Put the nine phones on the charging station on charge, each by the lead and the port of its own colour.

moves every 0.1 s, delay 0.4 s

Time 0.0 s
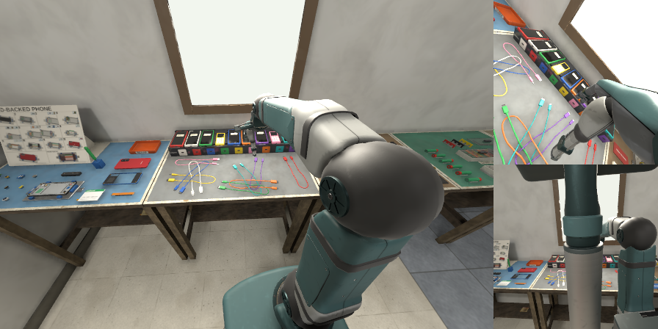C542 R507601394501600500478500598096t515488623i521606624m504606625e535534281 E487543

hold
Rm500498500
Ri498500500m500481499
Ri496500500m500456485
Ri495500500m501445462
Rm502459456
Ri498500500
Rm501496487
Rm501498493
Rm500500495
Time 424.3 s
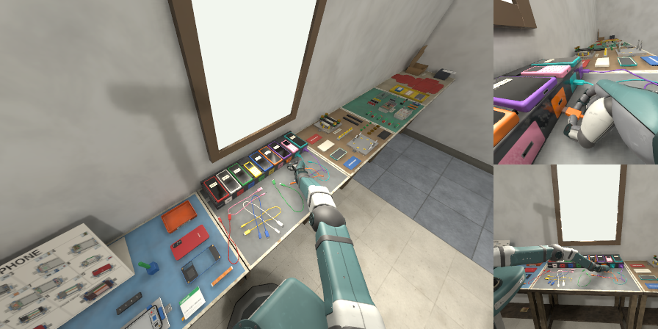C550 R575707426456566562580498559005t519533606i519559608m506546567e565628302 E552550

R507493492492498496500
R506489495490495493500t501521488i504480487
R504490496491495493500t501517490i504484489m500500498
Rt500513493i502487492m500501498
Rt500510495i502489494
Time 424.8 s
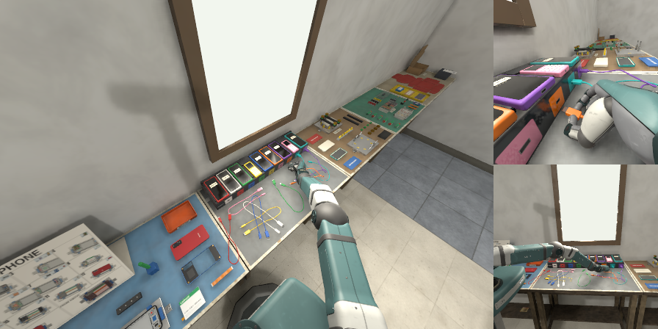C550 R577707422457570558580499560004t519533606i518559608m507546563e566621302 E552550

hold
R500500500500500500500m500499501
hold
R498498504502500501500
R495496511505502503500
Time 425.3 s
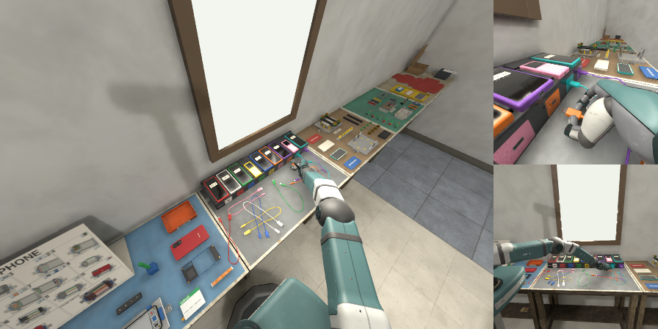C550 R578704421460578549576499564004t518533607i518559609m507546561e567617302 E552550

R493495514505502503500
R495498510
R497499506501500500500
R498500503501500500500
R498499502
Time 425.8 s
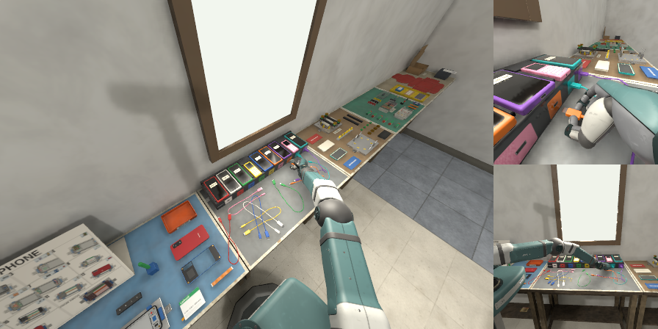C550 R577703424458574552577499563004t518533607i518559609m507545562e566621302 E552550

R498498500
hold
R498498500
Rt502511494
Rt502513493i503487492
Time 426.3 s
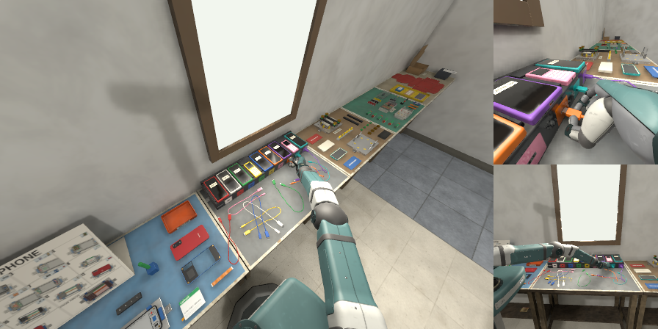C550 R575702426458573554577498563004t517533606i518559609m507545562e565624302 E552550

R499499501t502515492i503485490
R499500502t502517491i503483489
Rt503519490i502481487
Rt503521487i502479485
hold
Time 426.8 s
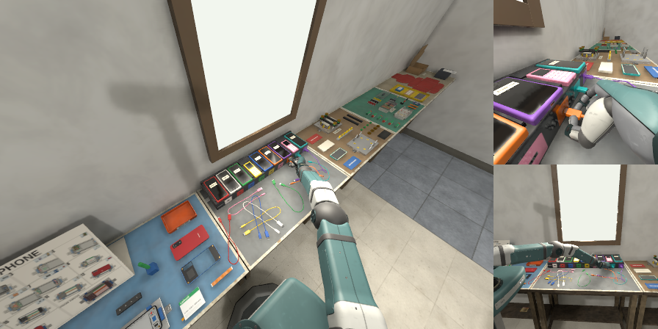C550 R575702426458573554577498563004t518534606i520560609m507545562e565623302 E552550

Ri504479486
hold
Rt503518490i503482489
R499500501500499499500t503515492i503485491
R498500501t502512494i502487492
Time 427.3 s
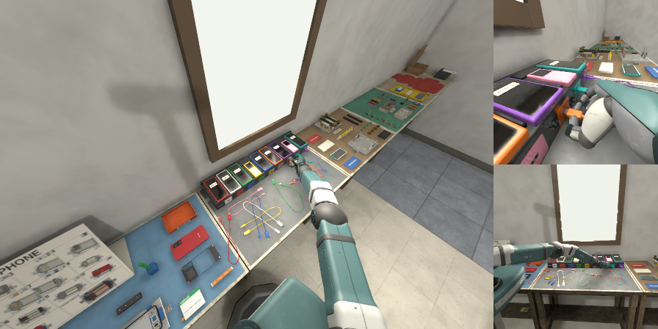C550 R575702427458573554577498563004t517534606i518560609m507545562e565624302 E552550

R498499501t502511494i502488493
R498499501t501510495i502489494
R498499501t501509496i502490495
R497499501t501508496
Ri502491495
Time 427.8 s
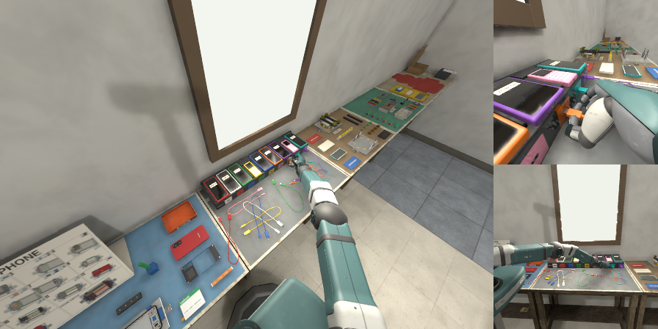C550 R575702427458573553577498564004t517534606i518560609m507545562e565624302 E552550

Rt502507497
hold
hold
Rt502513493i503485491m500500502
Rt503522487i505478485
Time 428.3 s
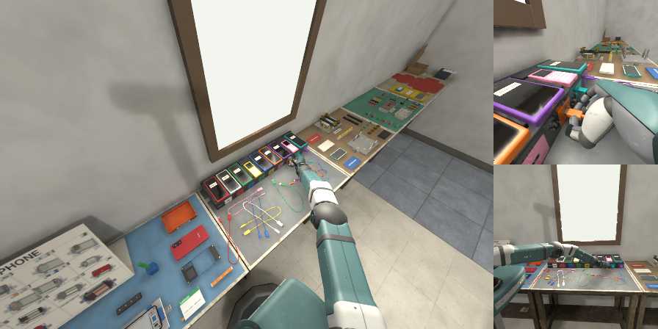C550 R575702427458573553577498564004t517534606i518560609m507545562e564624302 E552550

R497499502t504526483i506474480
R496499503t504526482
R495499504500499500500m500500499
R494499504
R493499504
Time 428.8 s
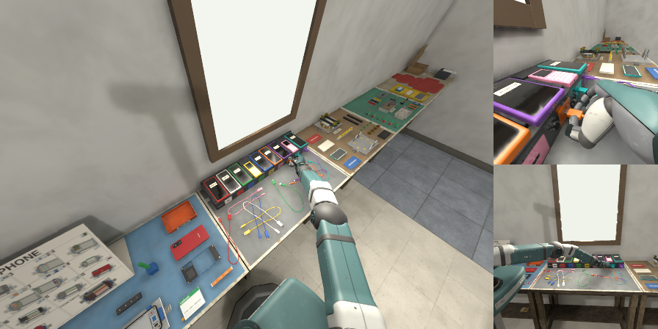C550 R575702427458573553577498564004t517534606i518560609m507545564e564624302 E552550

R492498504
hold
R493497503500499499500
hold
hold
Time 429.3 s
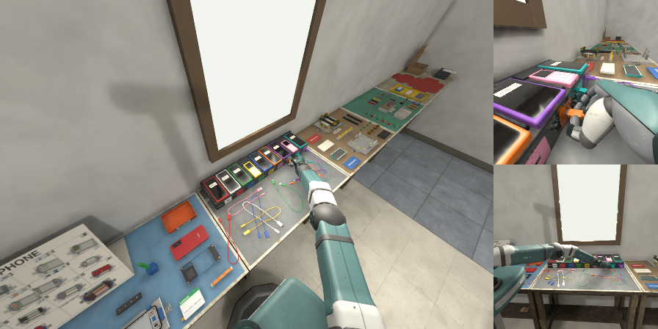C550 R573702428457573553577499564002t515536605i518561609m507545563e563626302 E552550

R495498502
R496497501t506525484i507472478
R497498501
R498499500501500499500
R500500500t506524484i507473479
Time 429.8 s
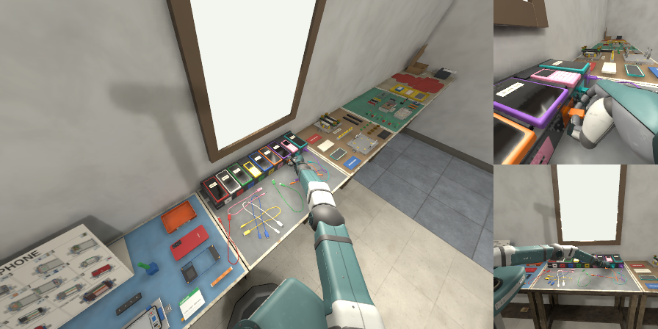C550 R573702428457573553577499564002t515536605i518561610m507545563e563627302 E552550

Rt504515492i504482487m500499503
R500500500t502499500i501498495m500499506
R500500500t501489502i499508498m500498509
R500499500t501488502i499510498m500499509
Rt501488502i499510499m499501509
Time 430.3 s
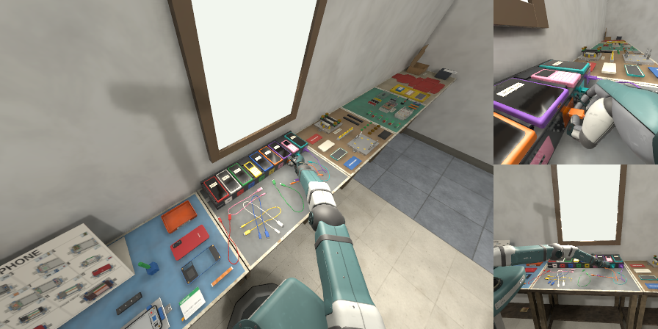C550 R574702428457573553577498564002t516536605i518561610m507545563e564627302 E552550

Rt500495500i499504500m499502507
Rt500499499i500500501
hold
R499501500m500501501
R498501500
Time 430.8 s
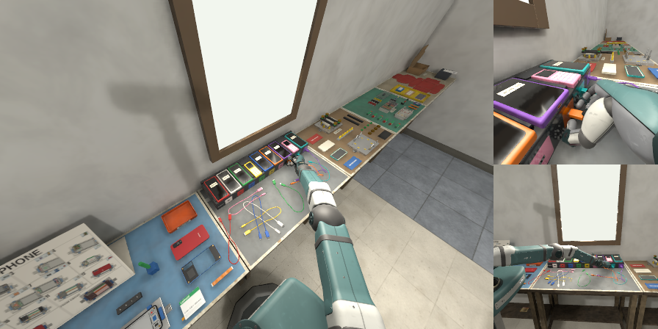C550 R574702428458573553577498564020t517523607i517572607m506543575e564627302 E552550

hold
Rm501500500
Rm500500499
R501502499
R502503497m500499499
R503504496500501501500
R503503496
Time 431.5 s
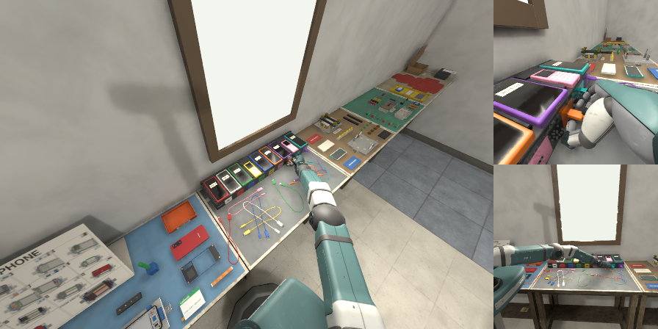C550 R574702428458573553576498564019t517524606i517570608m506545576e564627302 E552550

Rm500499498
R502502497
hold
Rm500499498
Rt500505500i500495500
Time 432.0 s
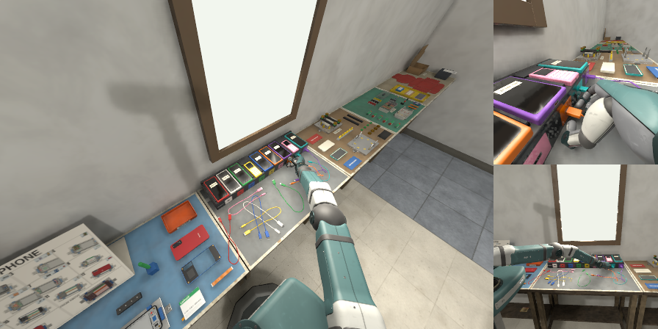C550 R574702427458573554577498564019t517524606i517570608m506544576e565625302 E552550

hold
Ri501495500
Ri501494500
Rm500501501
Rt500502500i500495500
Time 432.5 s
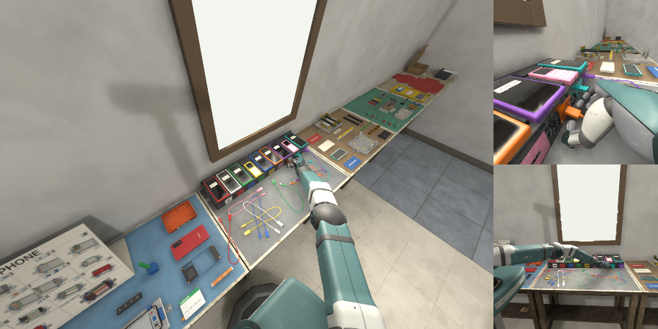C550 R575703427458573553577498564012t517527606i517566608m506543574e565625302 E552550

Rt501503500i501494500
Rt501504500i500499499
Rt500504500
Rt500500499i500497499
Rt500503498i501493498m500500498
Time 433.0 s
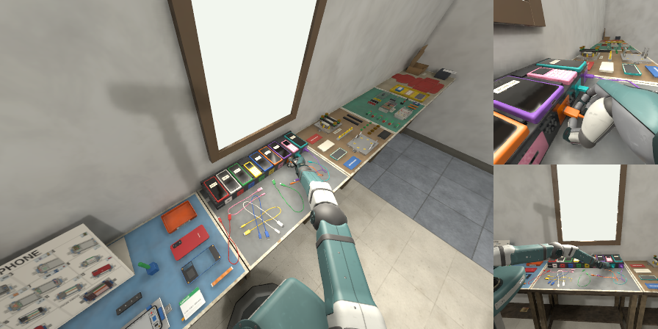C550 R575703427458573553577498564007t517530606i518560609m506543574e565625302 E552550

Rt501506497i502490496m500500497
Rt501508497i502490495m500500497
Rm500500497
Ri502490495m500500497
Rt501508496m500500497
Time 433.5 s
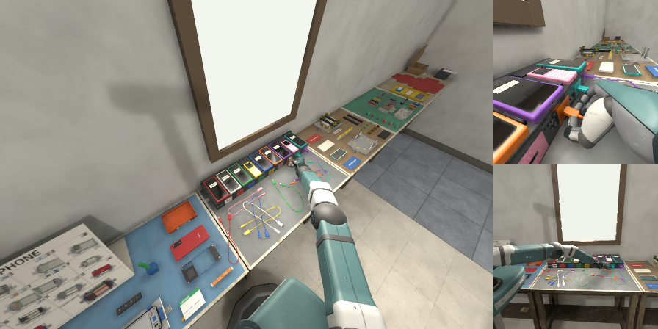C550 R575703427458573554577498564005t518532606i518559608m506544572e565625302 E552550

Rt500508496m500500497
hold
R499500501t500507497m500500497
R498499501t500506497i501490495m500500497
Ri501491496m500500497
R497498501m500501497
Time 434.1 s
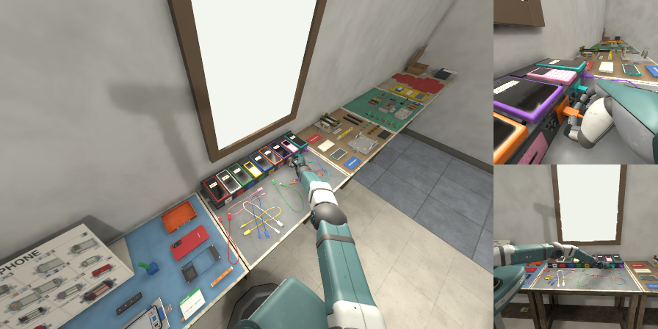C550 R575703427458573554577498563004t518533606i519559608m506544568e565625302 E552550

Ri501491496
R497498501
R497497501
hold
hold
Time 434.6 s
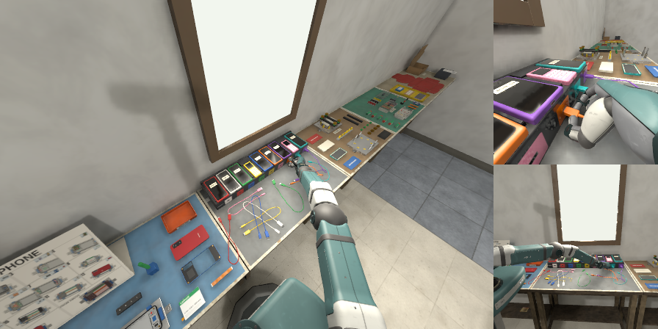C550 R575703427458573554577498563004t518533606i519559609m506545563e565625302 E552550

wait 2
Rt501508497i502488494m500500501
Rt502516492i504481488m500499502
R496498502t503524485i505474480
R495498503t503525483i505473479m500500501
R494498504500499500500t504526483i507473479m500501499
R493497505
